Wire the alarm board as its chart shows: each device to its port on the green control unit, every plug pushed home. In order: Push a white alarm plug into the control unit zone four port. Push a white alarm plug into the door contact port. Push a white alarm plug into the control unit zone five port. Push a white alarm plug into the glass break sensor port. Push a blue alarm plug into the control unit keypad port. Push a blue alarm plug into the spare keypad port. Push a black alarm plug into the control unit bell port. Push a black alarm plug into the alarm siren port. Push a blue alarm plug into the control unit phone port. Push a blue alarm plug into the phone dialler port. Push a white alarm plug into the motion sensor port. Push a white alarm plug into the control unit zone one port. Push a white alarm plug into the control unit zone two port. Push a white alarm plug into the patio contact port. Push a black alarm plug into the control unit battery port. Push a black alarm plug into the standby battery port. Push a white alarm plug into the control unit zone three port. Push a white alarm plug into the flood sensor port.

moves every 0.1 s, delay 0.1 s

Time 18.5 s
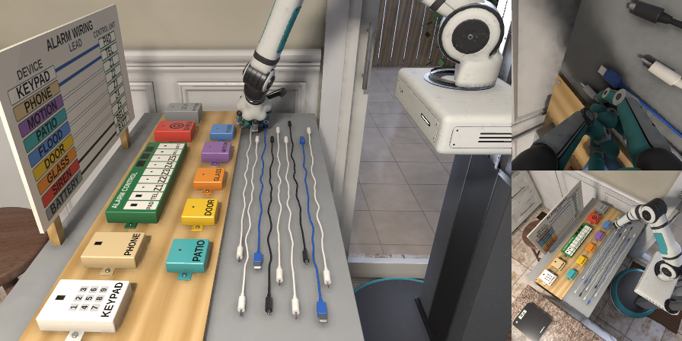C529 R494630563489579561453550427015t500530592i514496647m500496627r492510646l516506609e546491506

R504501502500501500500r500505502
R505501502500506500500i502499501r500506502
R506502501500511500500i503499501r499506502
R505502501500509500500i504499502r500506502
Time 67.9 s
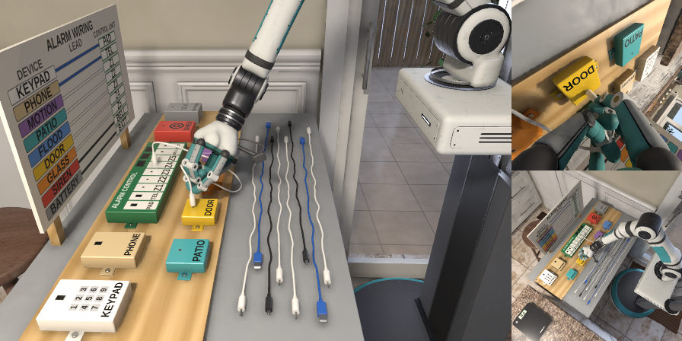C529 R466615439454574450416445495015t500532589i506499643m499493626r496506643l517505605e549482474

R502503501
R503506502
R503508502
R503510502
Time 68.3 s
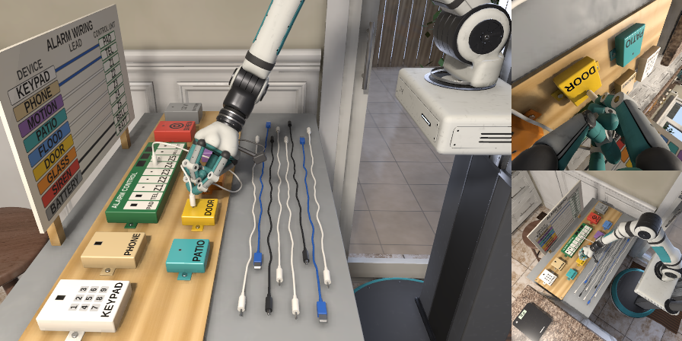C529 R467616439454574450417445495015t500532589i507500643m499493626r496507643l517505605e548482474

R503510502
R503511501i485502490r508486489
R502511501
R502509502i485502490
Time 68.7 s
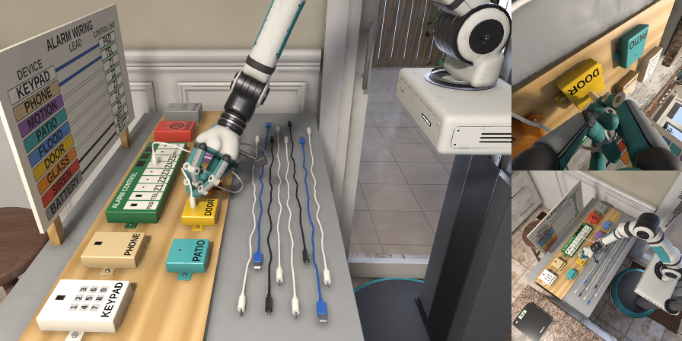C529 R467617439454573450417445495016t500532589i508501643m499493626r497509644l517505605e547484474

hold
hold
R501505500
R500501500
R500498499
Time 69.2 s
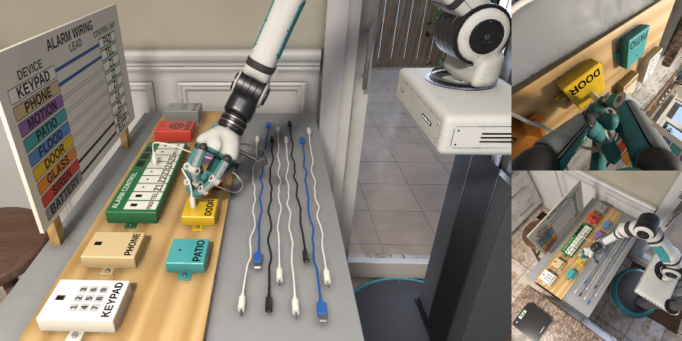C529 R467618439454573450417445495016t500532589i509501643m499493626r497509643l517505605e547484474

R500496500
hold
Ri487506491r510489490
R502498502
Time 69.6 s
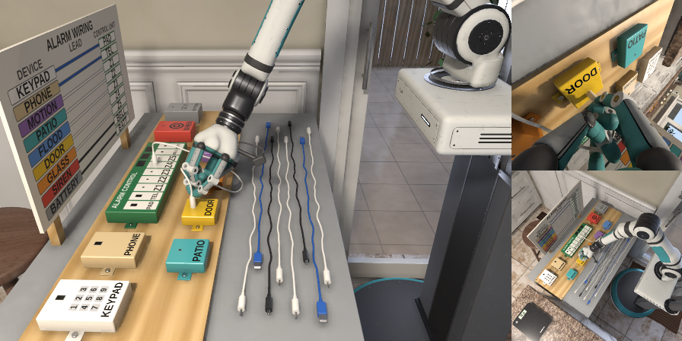C529 R466617439455574450416446495015t500532589i506498643m499493626r495505643l517505605e548483474

hold
Ri505499500r498503499
Ri508497501r495507501
Rr495507500
Ri508497502r495507503
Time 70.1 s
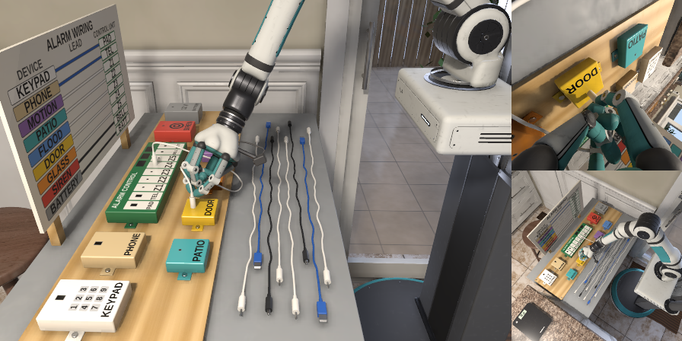C529 R467617439455574451416446495018t500532588i511497643m499493626r492509643l517505605e548483474

Ri503499502r499502503
Ri500500502r501499502
Rr502498502
hold
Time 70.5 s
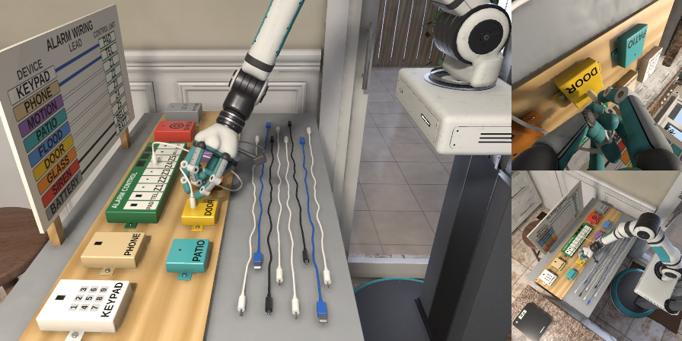C529 R467617439455574451416446495020t500532589i515495646m499493626r491512646l517505605e548483474

Ri499500501
hold
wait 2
R507492509500501500500
R514482519501502499500
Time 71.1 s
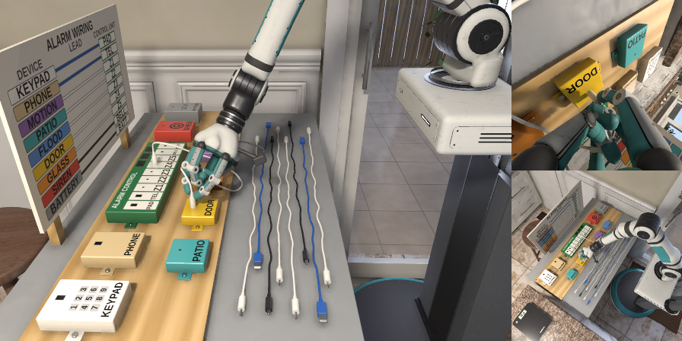C529 R467617439455574451416446495019t500532589i514495647m499493626r491511647l517505605e548483474

R516467528502498500500
R515457533504494500500
R515459537507492498500
R514467538509491496500
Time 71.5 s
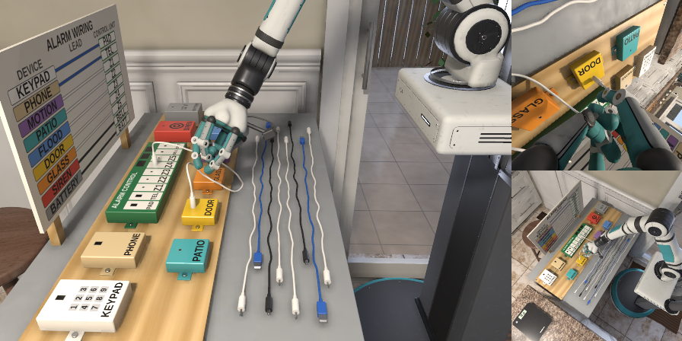C529 R473601452457577452416446489019t500532589i514495647m499493626r491511647l517505605e563470481

R513478540512491494500
R514487541515491493500
R514493541517492492500
R514497541519492491500
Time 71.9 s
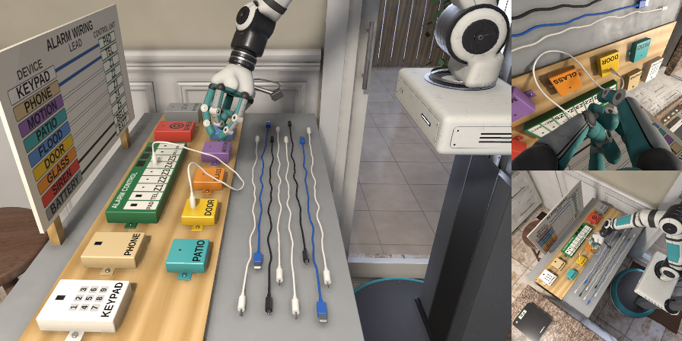C529 R479594467468586461415455471019t500532588i514495647m499493626r491511647l517505605e569466483

R513499540521492490500
R514499539523492490500
R514500539525493492500
R514502539526493492500
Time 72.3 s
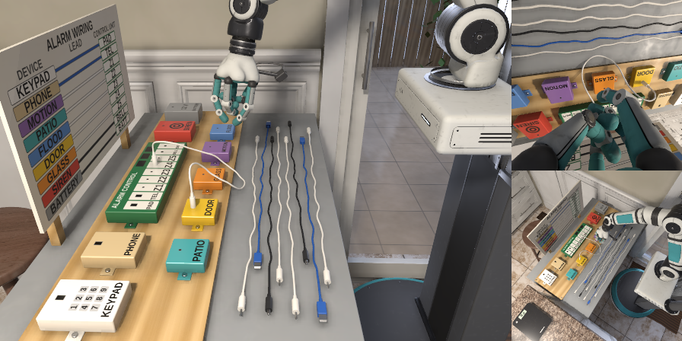C529 R486593488485598490416482449019t500532589i514495647m499493626r491511647l517505605e572465483

R514507538527492492500
R513513538528492492500
R513522537528491492500
R513531535528489491500
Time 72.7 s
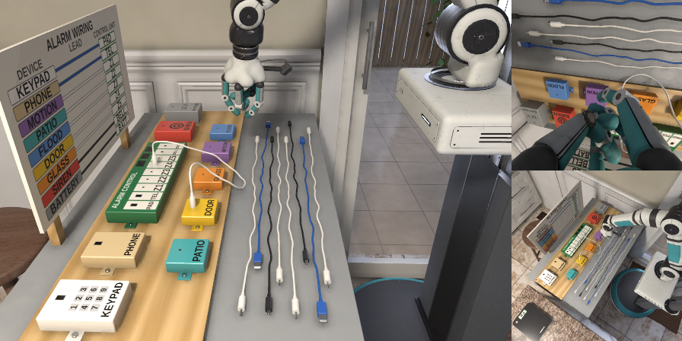C529 R491596503494597523421510439019t500531588i514495647m499493626r491511647l517505605e569466482

R512540533526487491500
R511545530522487492500
R510541526515492494500
R508531520507498496500
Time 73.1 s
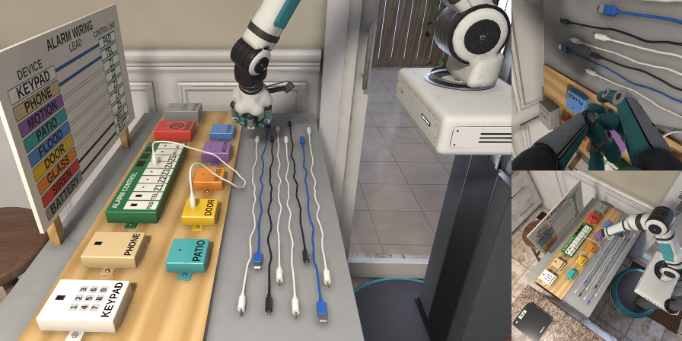C529 R496613519499583556436543436019t500532589i514495647m499493626r491511647l517505605e554477481

R505518512503501498500
R503508506501501499500
hold
hold
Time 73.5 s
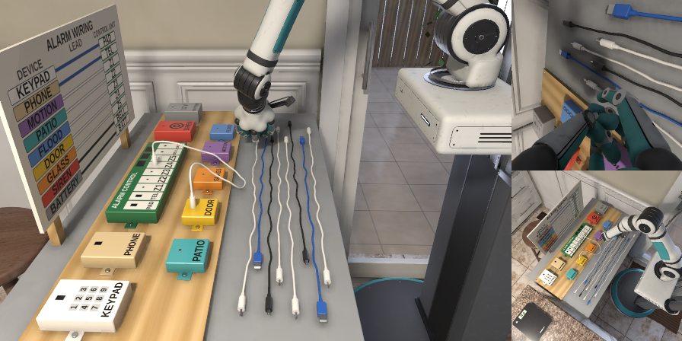C529 R498622525502579561439550438019t500531588i514495647m499493626r491511647l517505605e547483483

R501500500
hold
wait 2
R501502503
R501506507
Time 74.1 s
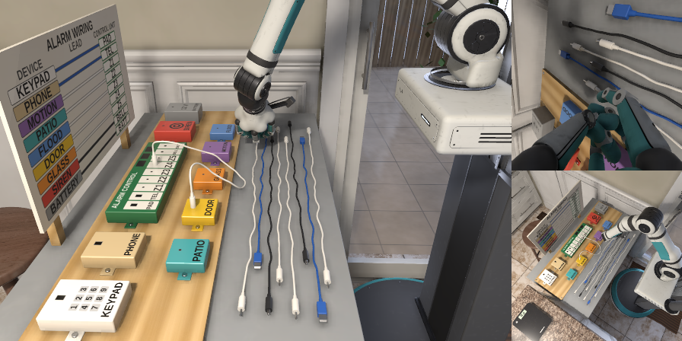C529 R498622525502579562439550438019t500532589i514495647m499493626r491511647l517505605e547484483

R501509511
R500511512
R500510511
R501507508
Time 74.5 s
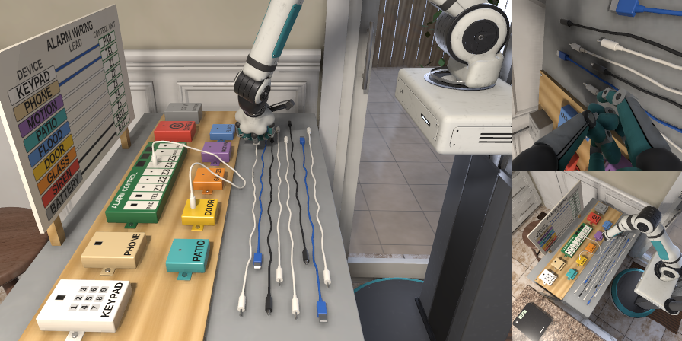C529 R498626529502579562439550438019t500531588i514495647m499493626r491511647l517505605e545487485

R502506506
R502507504
R502506502
R503504501
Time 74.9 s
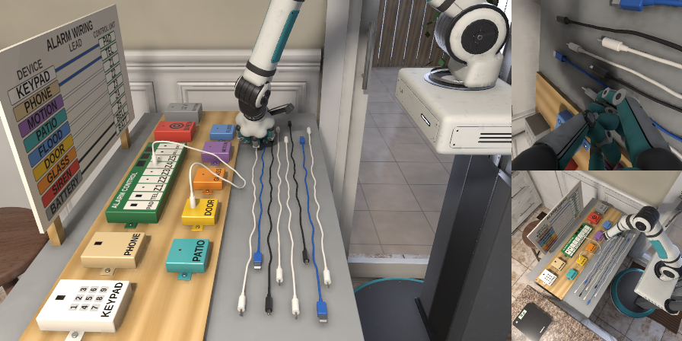C529 R498629532502579561439550438019t500532589i514495647m499493626r491511647l517505605e543489487

Ri500501500
R502502501500501500500r501501500
Ri502502500r502503500
Ri504502501r503504500
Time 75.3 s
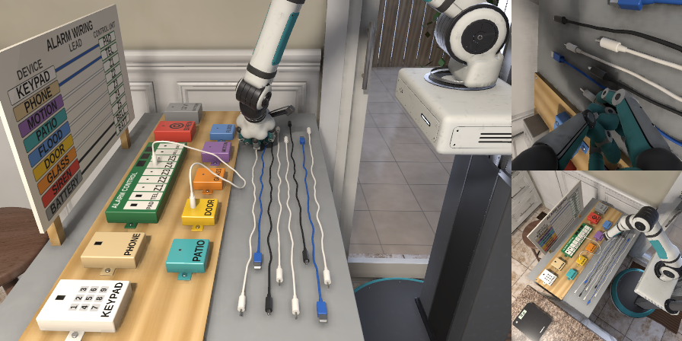C529 R499630532502579562438550439019t500531588i512495646m499493626r491510646l517505605e542490487

Ri491506496r509494497
Ri484507490r512488490
Ri486505491r509489491
Ri491504493r506494494
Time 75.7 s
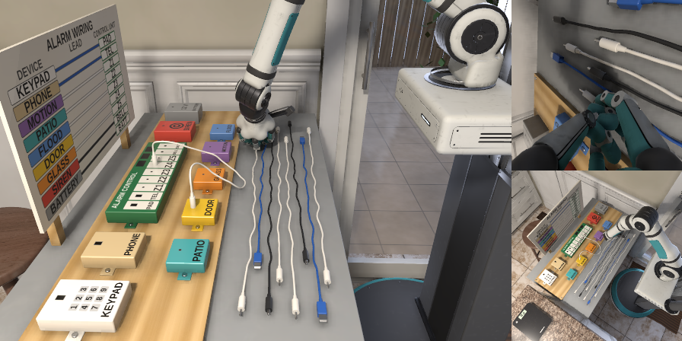C529 R499631532503579562438550439016t500532589i508498644m499493626r495507645l517505605e542490487

Ri493505494r507497495
hold
Rr507497496
R501499500
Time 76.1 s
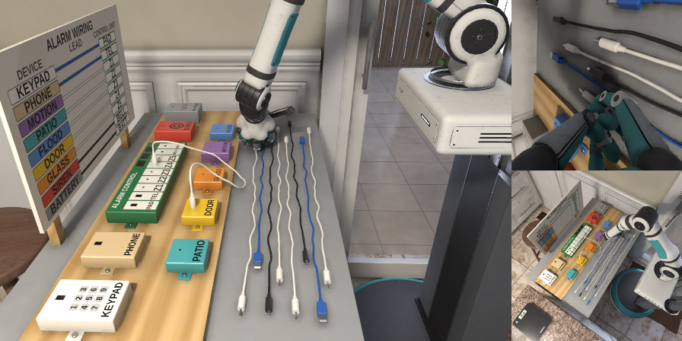C529 R499631532503579562438550439016t500532589i507497643m499493626r494507644l517505605e542490487

hold
hold
hold
hold
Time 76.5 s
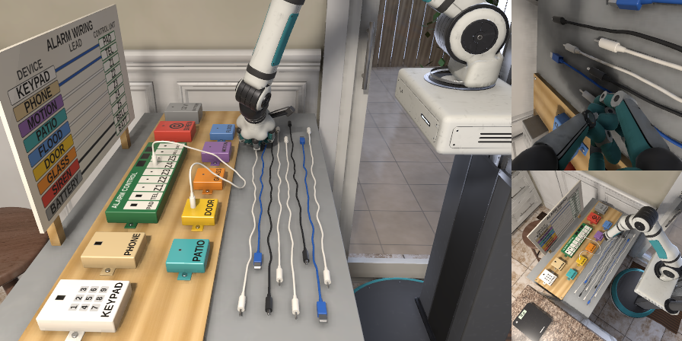C529 R499631532503579562438550439016t500532589i507498643m499493626r495507644l517505605e542490487

hold
R501500500
hold
hold
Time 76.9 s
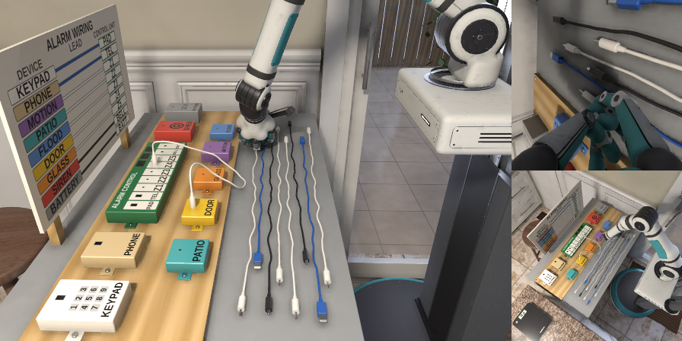C529 R499631532503579562438550439016t500532589i506498642m499493626r495507644l517505605e542490487

Ri490504494r507491494
Ri485505488r510487489
hold
Ri488507489r510489489
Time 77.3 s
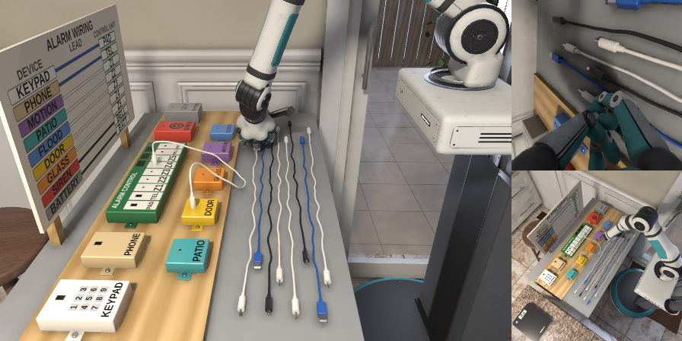C529 R499631532503579562438550439015t500532588i505497642m499493626r494506644l517505605e542490487

Ri489508490r511491490
hold
Rr510492491
hold
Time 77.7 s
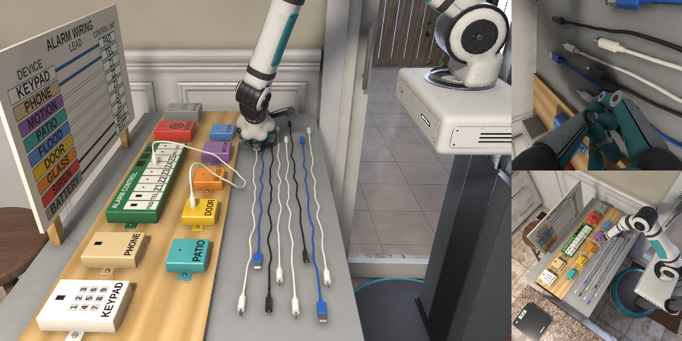C529 R499631532503579562438550439015t500532589i505496642m499493626r494504642l517505605e542490487

hold
R501486496500499501500
R499472492499499503500
R493458488496504504500
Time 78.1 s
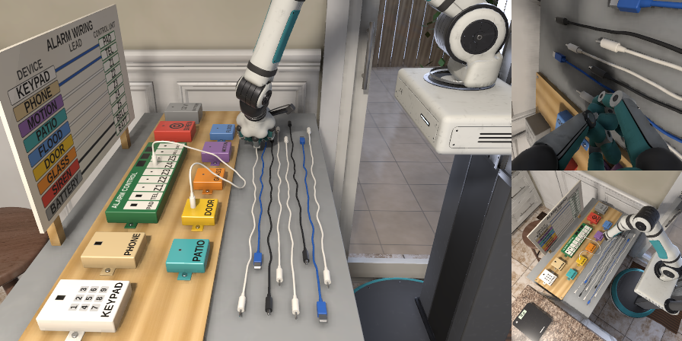C529 R498625530500579561438548438014t500532588i505496642m499493626r494504642l517505605e546485486

R485448486492510505500
R479445486487514506500
R476447487482516506500
R475450489477515507500
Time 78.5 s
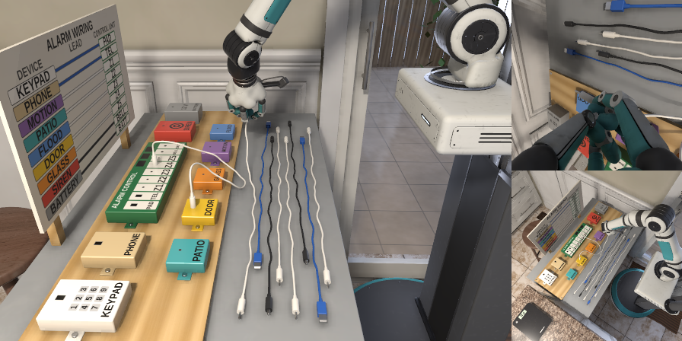C529 R492606524503587549425535443015t500532589i505496641m499493626r494504642l517505605e556476485

R474454489474513508500
R470461487472510509500
R466470484470508510500
R461480481468505511500
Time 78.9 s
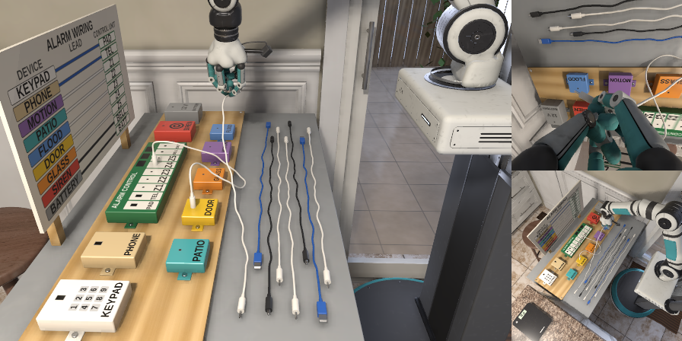C529 R479588517497599512413504450014t500531588i505496641m499493626r494504642l517505605e564470489

R458490480467502512500
R457497479468501513500
R456501478468501515500
R455510477468501517500
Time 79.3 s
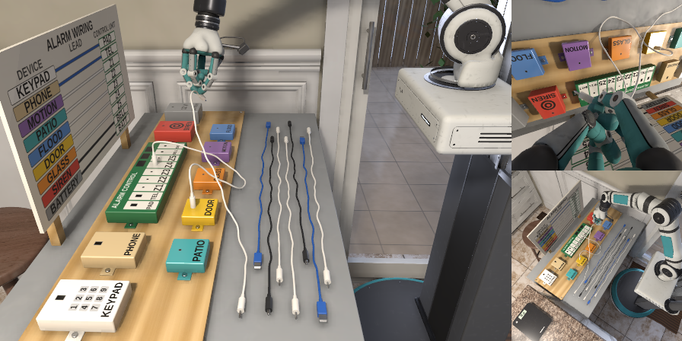C529 R460584506480592466414467460015t500532589i505496641m499493626r494504642l517505605e558476496

R457521479470502518500
R464537482472505516500
R474549487475507513500
R483546492484505508500
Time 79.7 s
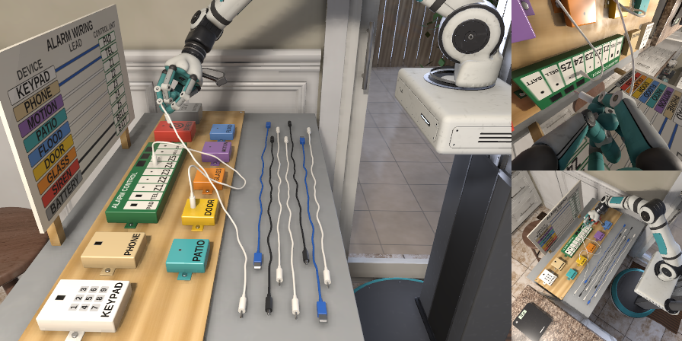C529 R442595496460563434424437485014t500532589i505496641m499493626r494504642l517505605e545492505

R489535495492502504500
R495521496
R499510498
R500502499
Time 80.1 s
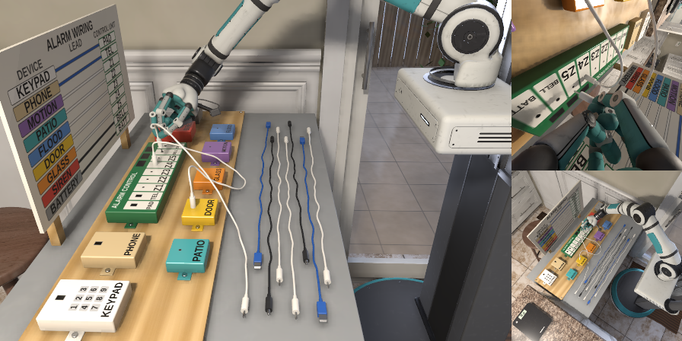C529 R437608493455554428427432494015t500532589i505496641m499493626r494504642l517505605e537508509

R501500500
hold
hold
hold
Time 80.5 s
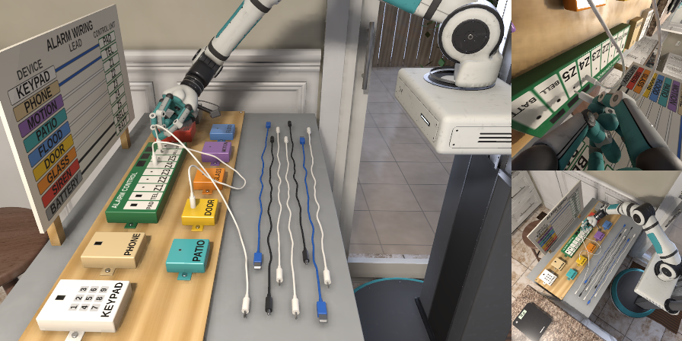C529 R437609493455553428427432495015t500532589i505496641m499493626r494504642l517505605e537508509

hold
R499501498500500499500
R498502496499500497500
R497502496499501497500
R497502497500501497500
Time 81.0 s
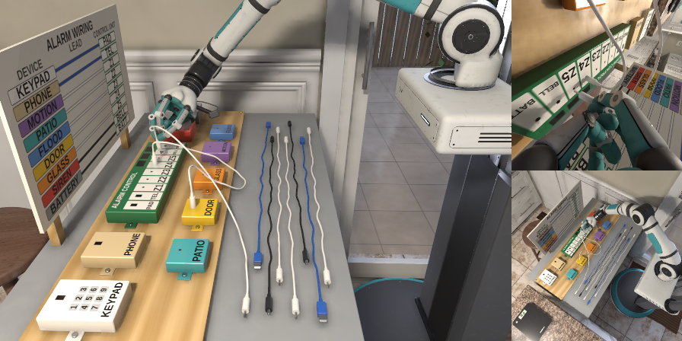C529 R436609492456554428425434495015t500532588i505496641m499493626r494504642l517505605e536509508

R498504498
R499505499
R501504501501500499500
R503502503504499498500
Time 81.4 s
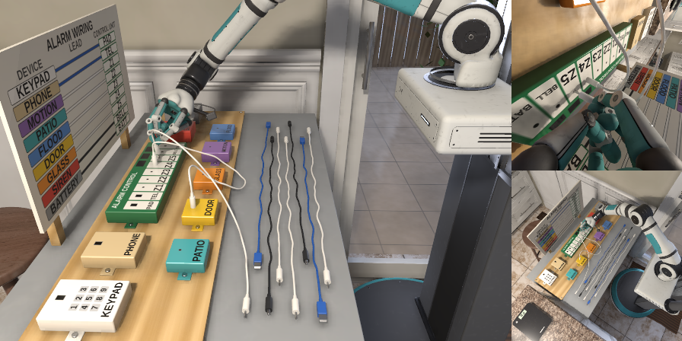C529 R435611491457555429424435495015t500532589i505496641m499493626r494504642l517505605e535511508

R503502503507499496500
R503502502509499494500
R502502500511499492500
R501502499513500492500
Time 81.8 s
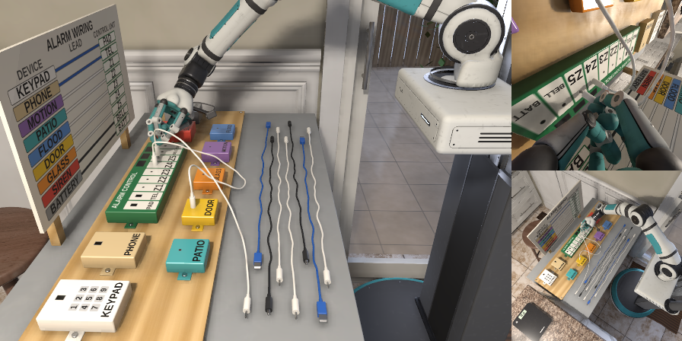C529 R436613493462566435420442488015t500532588i506498642m499493626r496506642l517505605e535508506

R500502499509500495500
hold
hold
R502501500
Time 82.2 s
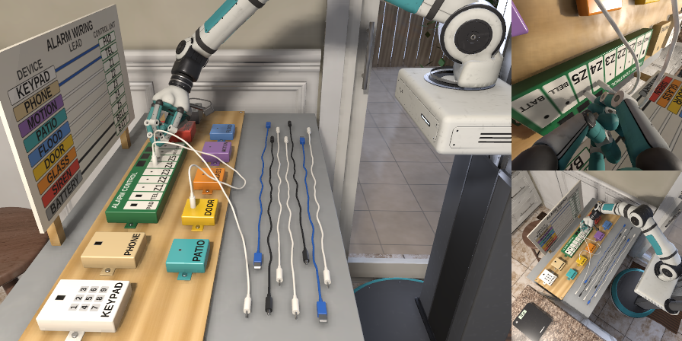C529 R436613493467574441416448482015t500532589i506498642m499493626r496506642l517505605e535507504

hold
R502504501
R503507502
R504509501
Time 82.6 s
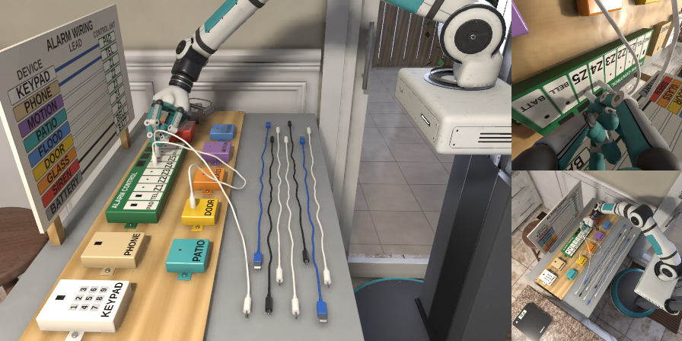C529 R436613493467574442417448482015t500532588i507499642m499493626r496506642l517505605e535507504

R503510500
R503510500
R503511499
R503512498
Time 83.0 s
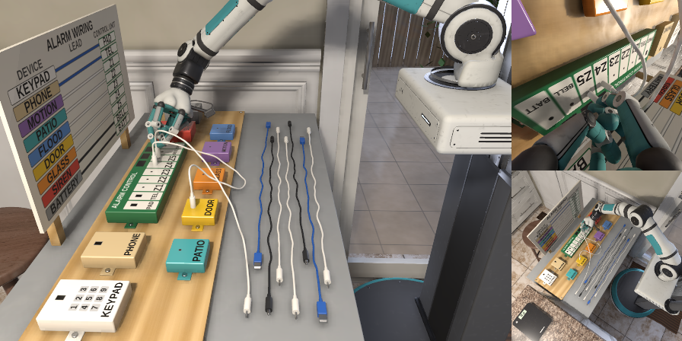C529 R436615494466574441417447482016t500532589i508501642m499493626r497509643l517505605e535508504

R503509499
hold
R502508498
R501504497
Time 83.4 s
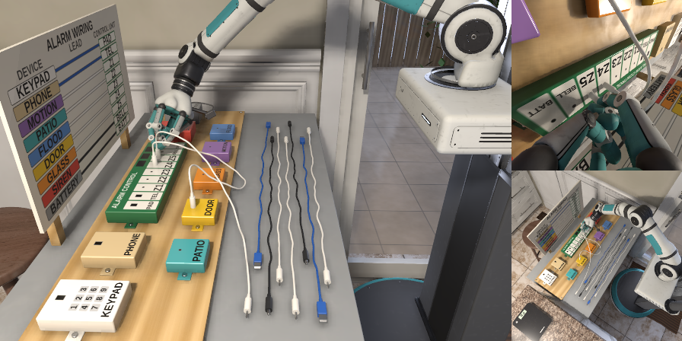C529 R437616494466574441417447482016t500532588i509501643m499493626r498509643l517505605e535509504

R501500497
R500497497
R500495498
R501495499
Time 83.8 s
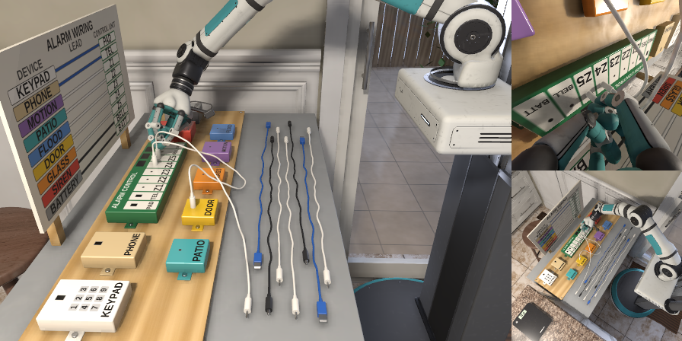C529 R436615493467574442416448482015t500532589i507498642m499493626r495506642l517505605e535508504

Ri487507490
Ri488508490r510492491
hold
Ri505499501r497504500
Ri508497500r495507500
R501498500
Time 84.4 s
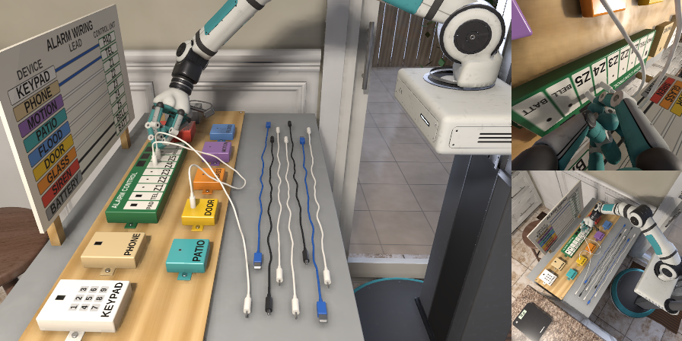C529 R436615493467574442416448482016t500532588i506497641m499493626r494506641l517505605e535507504

Ri510497503m491493486r495507502
Ri504499504r499502504
Ri499501503r503499502
Rr504498501
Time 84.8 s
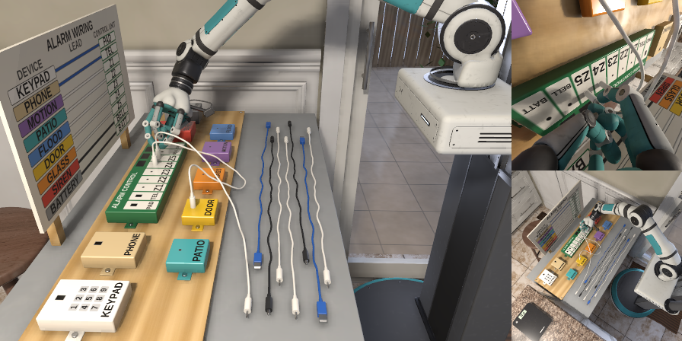C529 R436615493467574442416448482022t500532589i516494644m499493626r489513644l517505605e535507504

Ri498502501r502499501
Rr500500502
hold
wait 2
R507491505500501499500
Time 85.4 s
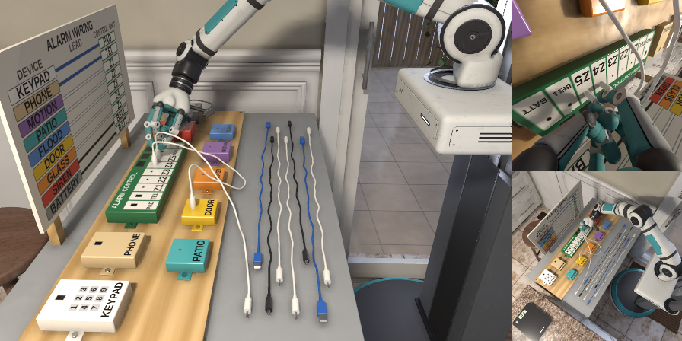C529 R436615493467574442416448482020t500532588i513496646m499492626r491512647l517505605e535507504

R513480507499504498500
R517464495496510495500
R519453479493516490500
R519450469491519487500
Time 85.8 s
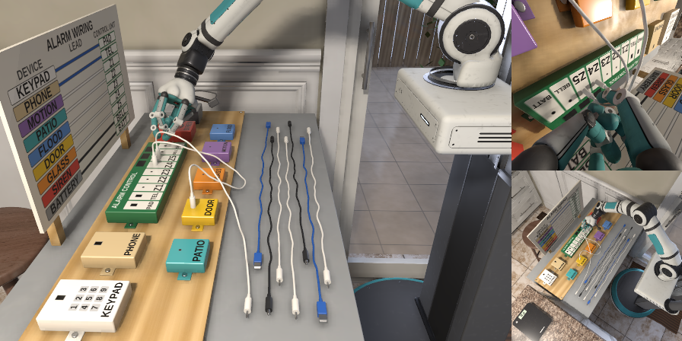C529 R442603492465574442412453494020t500532589i513496646m499492626r491512647l517505605e543493501

R520454464489521485500
R522464458487522483500
R524475453486522481500
R526486451486522478500
